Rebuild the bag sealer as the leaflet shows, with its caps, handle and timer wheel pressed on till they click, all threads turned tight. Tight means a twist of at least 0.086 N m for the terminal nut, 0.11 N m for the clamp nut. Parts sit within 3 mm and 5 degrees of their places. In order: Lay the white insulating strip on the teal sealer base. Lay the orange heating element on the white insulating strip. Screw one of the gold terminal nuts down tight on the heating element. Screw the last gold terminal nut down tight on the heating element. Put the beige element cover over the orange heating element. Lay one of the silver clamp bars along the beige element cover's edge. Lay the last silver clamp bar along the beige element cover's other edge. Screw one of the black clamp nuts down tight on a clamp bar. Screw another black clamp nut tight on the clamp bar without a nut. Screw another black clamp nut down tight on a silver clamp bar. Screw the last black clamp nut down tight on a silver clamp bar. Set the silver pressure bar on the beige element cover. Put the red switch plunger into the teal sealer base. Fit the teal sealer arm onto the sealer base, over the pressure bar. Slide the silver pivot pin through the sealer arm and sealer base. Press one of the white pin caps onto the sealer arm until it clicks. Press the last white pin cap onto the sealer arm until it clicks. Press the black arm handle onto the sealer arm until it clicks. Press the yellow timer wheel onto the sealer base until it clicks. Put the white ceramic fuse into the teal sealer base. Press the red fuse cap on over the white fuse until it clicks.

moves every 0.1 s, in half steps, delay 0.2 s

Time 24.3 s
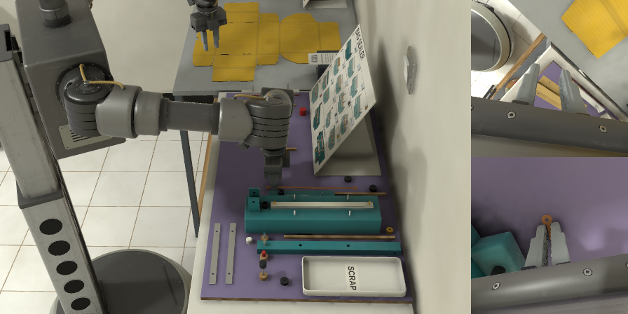C540 R511787555500600500507500600007e507688502 L465746685500600500589500545028e416642703

R480504499
R482504500
R482504500
R482504500e501498504
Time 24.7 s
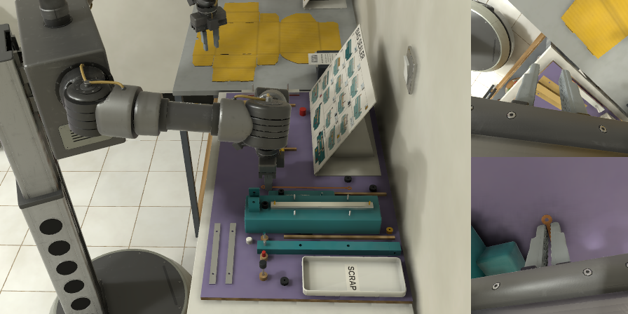C540 R508787555500600500507500600007e507688502 L465746685500600500589500545028e416642703

R480504501
R482504500
R482504500
R480504501
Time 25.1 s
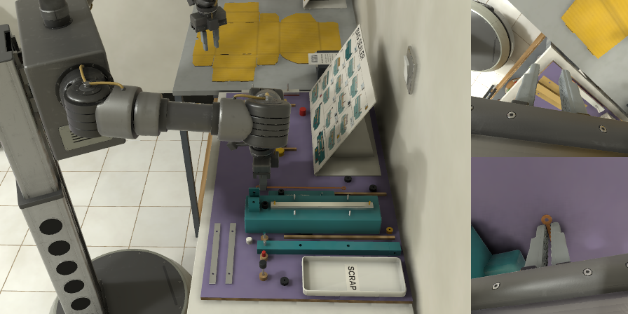C540 R504787555500600500507500600007e507688502 L464746685500600500589500545028e416642703

R480504501
R482504500
R482504500
R483504502
